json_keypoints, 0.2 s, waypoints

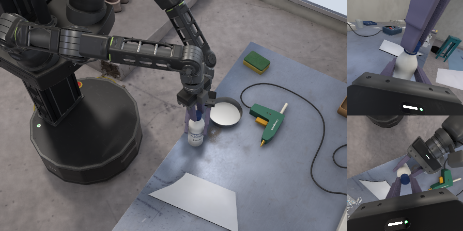R 700 -53 175, 12 4 -99, 14 99 5, 29. L 709 -68 89, 38 -85 -37, -91 -41 -1, 54. Camera 1040 -715 1301, -30 46 -84, 84 54 0
{"right": {"points": [686.2, -57.2, 294.0, 696.6, -77.1, 173.7, 703.6, -29.0, 176.2]}, "left": {"points": [662.6, 33.7, 133.9, 675.2, -82.9, 89.2, 742.2, -52.6, 89.6]}}

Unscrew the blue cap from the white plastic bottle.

{"right": {"points": [686.8, -57.2, 294.3, 707.3, -72.5, 175.3, 694.1, -34.7, 174.9]}, "left": {"points": [661.8, 34.2, 133.3, 676.0, -81.4, 88.2, 739.0, -53.1, 88.4]}}
